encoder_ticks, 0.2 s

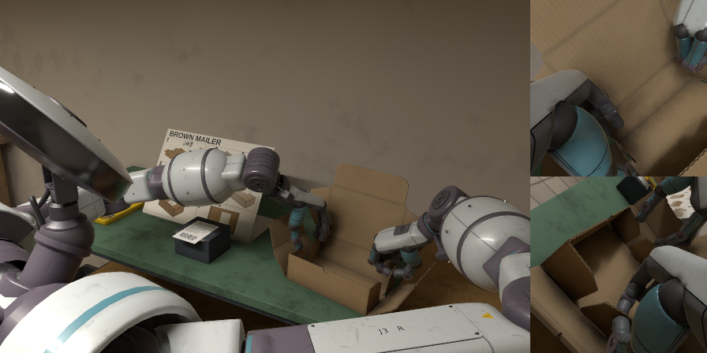R joints -40 126 72 86 131 -58 -82, 826 -272 893, 28 3 -96, -9 100 0, 0, tips 25 46 133, 28 64 135, 9 56 79. L joints 116 30 -71 106 52 -77 54, 793 -56 933, 8 -9 -99, -93 34 -11, 51, tips 21 -23 154, 30 -94 154, 6 -94 154. Torso joints 281. Base. Camera -108 -528 1470, 77 53 -34, 58 -82 3
1593,3476,2868,3028,3539,1391,1116,0,25,46,133,28,64,135,9,56,79,3369,2392,1236,3259,2644,1174,2665,51,21,-23,154,30,-94,154,6,-94,154,281,0,0,2048

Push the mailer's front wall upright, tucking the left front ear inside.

1589,3479,2868,3025,3540,1392,1114,0,26,55,129,30,54,129,9,56,79,3371,2380,1238,3227,2686,1160,2645,51,21,-23,153,30,-94,154,6,-94,154,281,0,0,2048
